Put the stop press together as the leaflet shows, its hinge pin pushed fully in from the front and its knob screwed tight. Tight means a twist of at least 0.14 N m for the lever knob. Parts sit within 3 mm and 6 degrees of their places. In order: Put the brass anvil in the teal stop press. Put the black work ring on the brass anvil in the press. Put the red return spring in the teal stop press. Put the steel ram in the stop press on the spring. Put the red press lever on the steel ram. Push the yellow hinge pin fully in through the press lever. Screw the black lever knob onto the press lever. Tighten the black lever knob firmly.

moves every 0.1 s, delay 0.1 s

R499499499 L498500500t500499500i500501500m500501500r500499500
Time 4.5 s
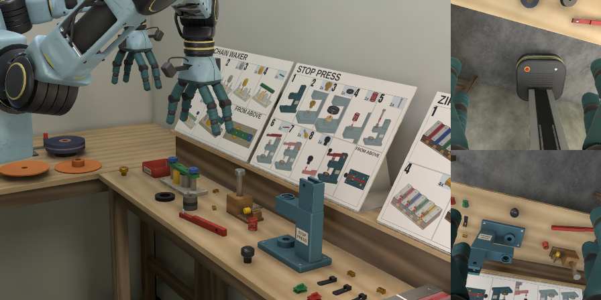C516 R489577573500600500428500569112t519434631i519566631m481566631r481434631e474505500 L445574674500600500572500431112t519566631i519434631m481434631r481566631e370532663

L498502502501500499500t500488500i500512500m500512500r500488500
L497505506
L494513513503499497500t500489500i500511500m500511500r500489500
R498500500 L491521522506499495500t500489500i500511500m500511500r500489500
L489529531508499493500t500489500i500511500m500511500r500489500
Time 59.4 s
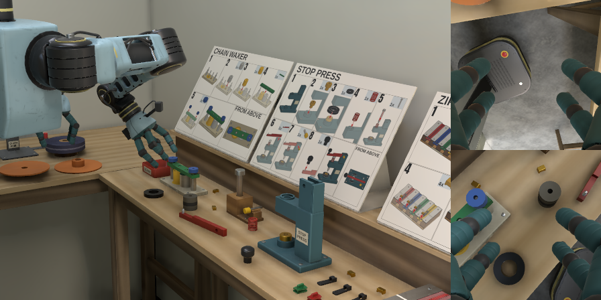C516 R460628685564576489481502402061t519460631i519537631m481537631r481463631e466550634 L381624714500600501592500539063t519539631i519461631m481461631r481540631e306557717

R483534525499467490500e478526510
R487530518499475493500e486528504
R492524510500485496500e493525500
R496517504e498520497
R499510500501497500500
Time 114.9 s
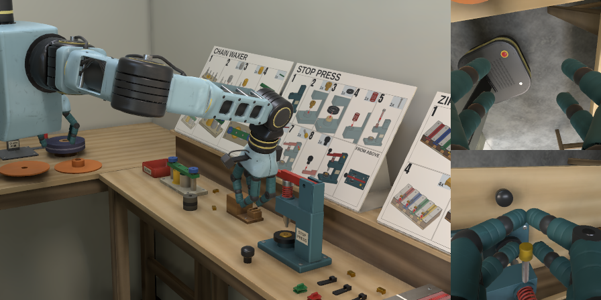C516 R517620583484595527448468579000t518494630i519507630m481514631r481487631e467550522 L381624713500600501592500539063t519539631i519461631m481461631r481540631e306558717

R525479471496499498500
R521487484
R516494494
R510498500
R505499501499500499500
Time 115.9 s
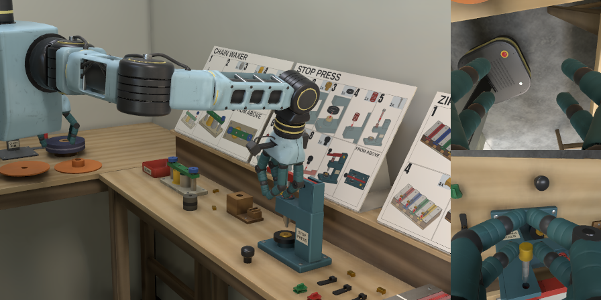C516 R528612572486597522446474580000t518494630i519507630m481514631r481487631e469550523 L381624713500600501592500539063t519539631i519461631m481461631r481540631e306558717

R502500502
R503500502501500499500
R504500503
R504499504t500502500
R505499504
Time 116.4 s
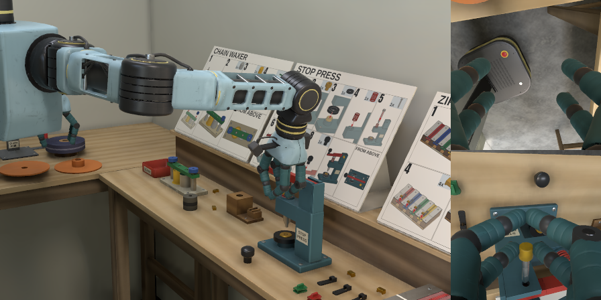C516 R530612573487597523446474580000t518494630i519507630m481514631r481487631e470550524 L382624713500600501592500539063t519539631i519461631m481461631r481540631e306558717

R505499504
R506499504
R506499504
R506499504
R506499504
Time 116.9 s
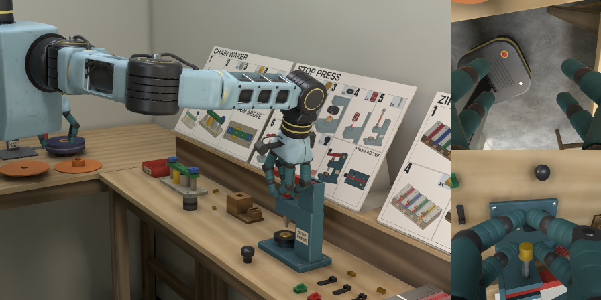C516 R532612574487597523446474580000t518494631i519507630m481514631r481487631e472551526 L382624713500600501592500539063t519539631i519461631m481461631r481540631e306558717

R506499504
R506499505
R507499505
R507499505
R507499505
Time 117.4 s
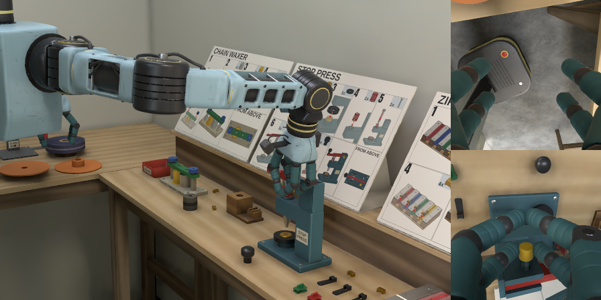C516 R535612576487597523446474580000t518494631i519507630m481514631r481487631e475551528 L382624713500600501592500539063t519539631i519461631m481461631r481540631e306558717

R507499505
R506499504
R505499503
R502499502i500496499
hold
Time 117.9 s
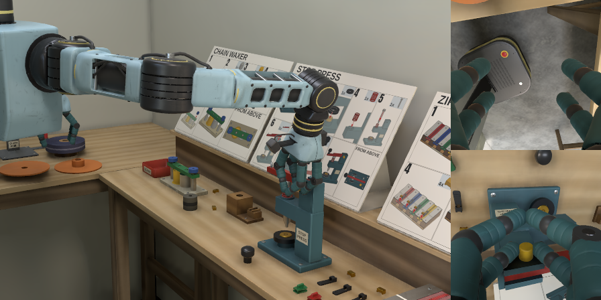C516 R538612578487597523446474580000t518494631i519507630m481514631r481487631e477551531 L382624713500600501592500539063t519539631i519461631m481461631r481540631e306558717

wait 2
Rr500506498
Rt500498500i500501499m500497499r500503499
Rt500491500i500508500m500503500r500498499
Rt500487500i500513500m500506500r500494499
Rt500489500i500512501m500506500r500494500
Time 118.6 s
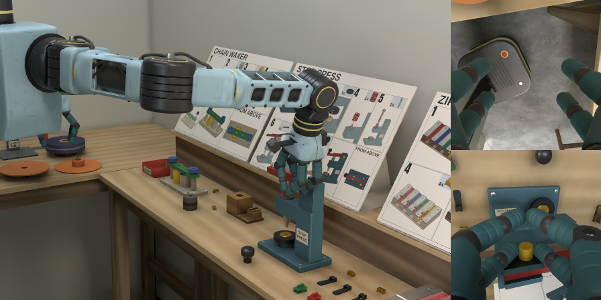C516 R538612578487597523446474580002t518491631i519509630m481514631r481486631e478551531 L381624713500600501592500539063t519539631i519461631m481461631r481540631e306558717

Rr500493500
Ri500503500r500494501
hold
hold
hold
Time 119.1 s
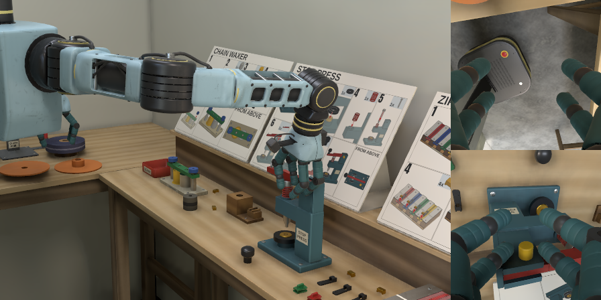C516 R538612578487597523446474580024t518480631i519520631m481520631r481479631e478551531 L381624713500600501592500539063t519539631i519461631m481461631r481540631e306558717

R497499498
R495498497
R490498494500499500500
R484498491499497500500r500501500
R478500490499490499500r500502500
R473504491498480498500t500494500i500506500m500506500r500496500
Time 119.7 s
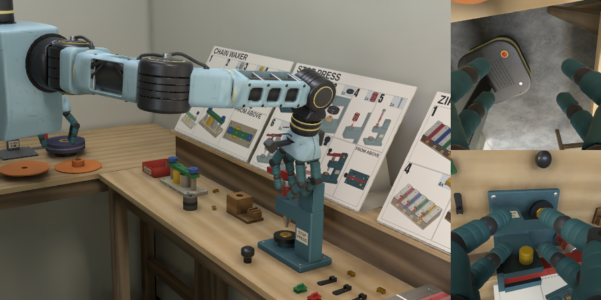C516 R536612577487597522445474580024t518480631i519520631m481520631r481478631e476551529 L382624713500600501592500539063t519539631i519461631m481461631r481540631e306558717

R469511495498467496500
R467518498496456495500
R466522500496447494500e493501493
R467525502496443494500e495501495
R470526505497441493500e497502497
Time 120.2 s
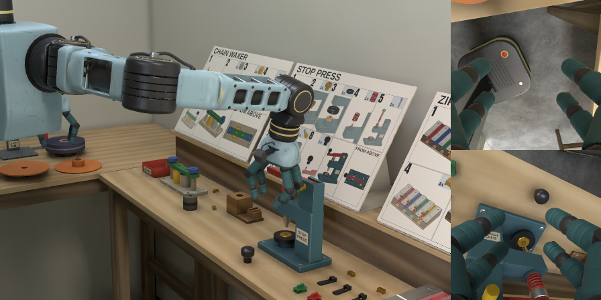C516 R525617575485598512414481547035t518474631i519526631m481526631r481474631e471550525 L381624713500600501592500539063t519539631i519461631m481461631r481540631e306558717

R475527510498441493500e501500500
R483529516500441492500e506501504
R489530520501442492500e510502508
R494531522502445493500e512503511
R497531522503450493500e512503511
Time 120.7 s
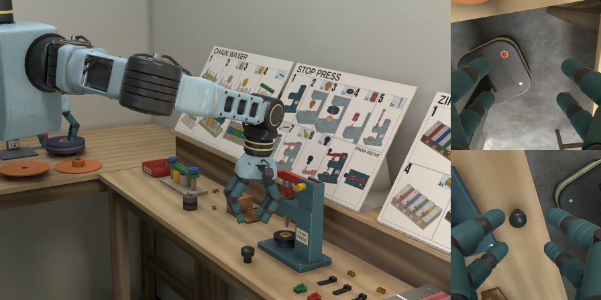C516 R516629579492600499406492468036t518474631i519526631m481526631r481474631e471550525 L381624713500600501592500539063t519539631i519461631m481461631r481540631e306558717

R498529517503460495500e511504512
R499526513503470496500e509504509
R499520507502482497500
R499514503
R499508501
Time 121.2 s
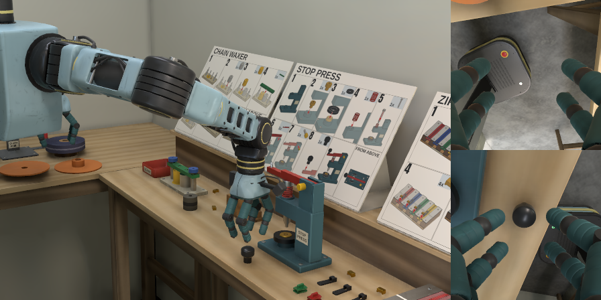C516 R515641586499600499436499423036t518474631i519526631m481526631r481474631e476552530 L382624713500600501592500539063t519539631i519461631m481461631r481540631e306558717

hold
hold
hold
hold
R499501499t500504500i500495500m500495500r500505500
R500505500
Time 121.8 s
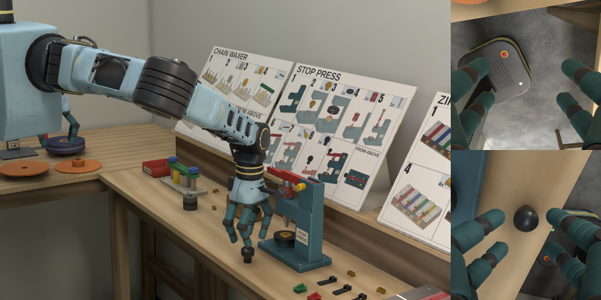C516 R515643586500600500438500421036t518474631i519526631m481526631r481474631e476552530 L381624713500600501592500539063t519539631i519461631m481461631r481540631e306558717

R500511500t500502500i500499500m500498500r500502500
R500516500t500503500i500495499m500494499r500506499
R499518500t500504500i500496500m500495500r500505500
R499517499t500504500r500505500
R499512499t500504500i500496500m500496500r500505500
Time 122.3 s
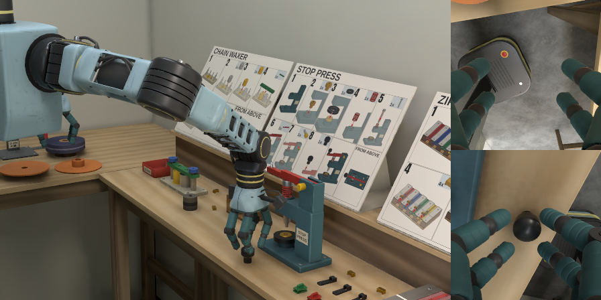C516 R515648586500600500438500421023t518480631i519519631m481519631r481481631e478553532 L382624713500600501592500539063t519539631i519461631m481461631r481540631e306558717

R499507499t500504500i500496500m500496500r500505500
R499503500t500504500i500496500m500495500r500505500
Rt500504500i500496500m500496500r500505500
Rt500504500i500496500m500496500r500505500
Rt500504500i500496500m500495500r500505500
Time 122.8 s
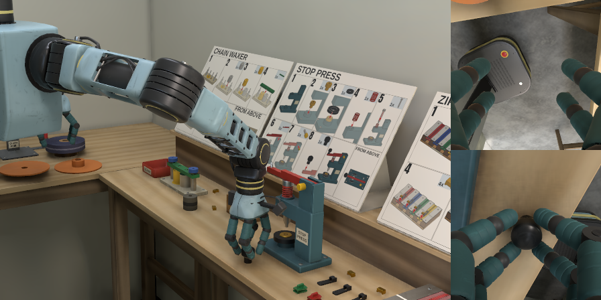C516 R515651586500600500438500421012t518486631i519514631m481513631r481488631e479554533 L381624713500600501592500539063t519539631i519461631m481461631r481540631e306558717

Rt500504500i500496500r500505500
Rt500504500i500499500m500495500r500505500
Rt500502499i500497499m500497499r500504498
Rt500506497i500489495m500490495r500511494
R499499499t500512495i500481492m500482491r500519491
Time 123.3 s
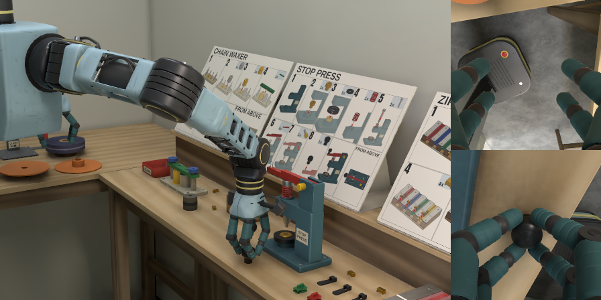C516 R515651586500600500438500421006t518490631i519512631m481509631r481493631e479554533 L381624713500600501592500539063t519539631i519461631m481461631r481540631e306558717

R499496499t500512495i500481491m500481490r500519490
R499491499
R499486500
R499482500
R499480500
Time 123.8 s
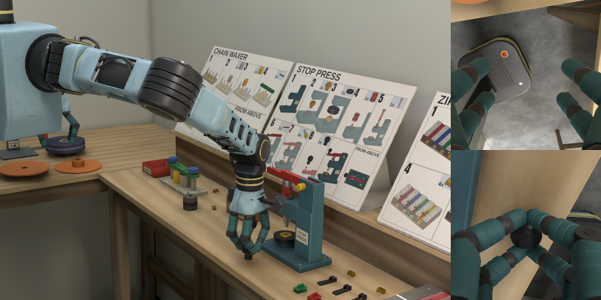C516 R515648586500600500438500421000t519494629i519507629m481507630r481495630e478553532 L382624713500600501592500539063t519539631i519461631m481461631r481540631e306558717

R499482500
R499486500
R499492500
hold
hold
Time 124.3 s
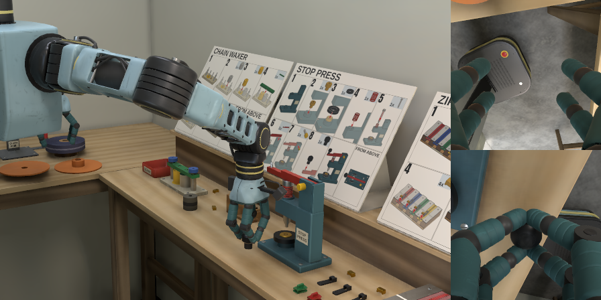C516 R515642586500600500438500421000t519494629i519507629m481507630r481495630e476552530 L381624713500600501592500539063t519539631i519461631m481461631r481540631e306558717

hold
R499495501500494500500
R499490503500487500500
R499481506500473500500
R498473510500461500500
R498465513500449500500
